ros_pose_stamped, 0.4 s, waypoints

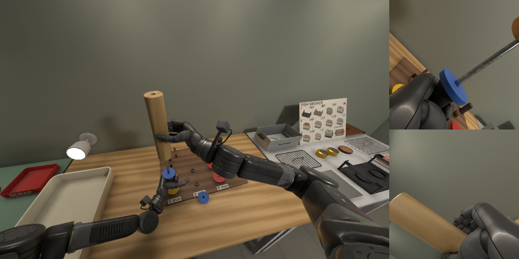R 429 -7 397, 25 97 5, 97 -25 1, 43, tips 15 16 124, 20 75 125, 4 75 125, -13 75 122, -28 72 109. L 448 -63 132, 27 -96 6, -96 -27 -2, 12, tips 7 -4 123, 20 -28 77, 5 -33 71, -9 -31 67, -19 -30 65. Base. Head -15 36. Camera 80 -23 647, 78 -21 -59, -26 -97 0
right_pose: {position: {x: 0.4293, y: -0.0067, z: 0.3971}, orientation: {x: -0.541, y: -0.426, z: -0.576, w: 0.440}}
right_gripper: {position: 0.0434}
right_thumb: {thumb_x: 0.0146, thumb_y: 0.0165, thumb_z: 0.1243}
right_index: {index_x: 0.0199, index_y: 0.0748, index_z: 0.1255}
right_middle: {middle_x: 0.0040, middle_y: 0.0749, middle_z: 0.1253}
right_ring: {ring_x: -0.0126, ring_y: 0.0755, ring_z: 0.1216}
right_little: {little_x: -0.0275, little_y: 0.0724, little_z: 0.1089}
left_pose: {position: {x: 0.4478, y: -0.0632, z: 0.1318}, orientation: {x: 0.542, y: -0.421, z: 0.583, w: 0.435}}
left_gripper: {position: 0.0119}
left_thumb: {thumb_x: 0.0066, thumb_y: -0.0039, thumb_z: 0.1233}
left_index: {index_x: 0.0202, index_y: -0.0282, index_z: 0.0770}
left_middle: {middle_x: 0.0054, middle_y: -0.0333, middle_z: 0.0711}
left_ring: {ring_x: -0.0090, ring_y: -0.0310, ring_z: 0.0673}
left_little: {little_x: -0.0189, little_y: -0.0298, little_z: 0.0650}
base: {forward: 0.0000, left: 0.0000, turn_left: 0.000}
head: {pan: -0.260, tilt: 0.628}

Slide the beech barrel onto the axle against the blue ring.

right_pose: {position: {x: 0.4300, y: -0.0067, z: 0.3191}, orientation: {x: -0.541, y: -0.425, z: -0.576, w: 0.441}}
right_gripper: {position: 0.0284}
right_thumb: {thumb_x: 0.0170, thumb_y: 0.0439, thumb_z: 0.1178}
right_index: {index_x: 0.0199, index_y: 0.0616, index_z: 0.1228}
right_middle: {middle_x: 0.0039, middle_y: 0.0657, middle_z: 0.1231}
right_ring: {ring_x: -0.0123, ring_y: 0.0726, ring_z: 0.1209}
right_little: {little_x: -0.0272, little_y: 0.0710, little_z: 0.1089}
left_pose: {position: {x: 0.4477, y: -0.0634, z: 0.1320}, orientation: {x: 0.542, y: -0.422, z: 0.583, w: 0.434}}
left_gripper: {position: 0.0129}
left_thumb: {thumb_x: 0.0064, thumb_y: -0.0039, thumb_z: 0.1233}
left_index: {index_x: 0.0202, index_y: -0.0283, index_z: 0.0775}
left_middle: {middle_x: 0.0054, middle_y: -0.0344, middle_z: 0.0680}
left_ring: {ring_x: -0.0096, ring_y: -0.0314, ring_z: 0.0650}
left_little: {little_x: -0.0166, little_y: -0.0305, little_z: 0.0626}
base: {forward: 0.0000, left: -0.0001, turn_left: 0.000}
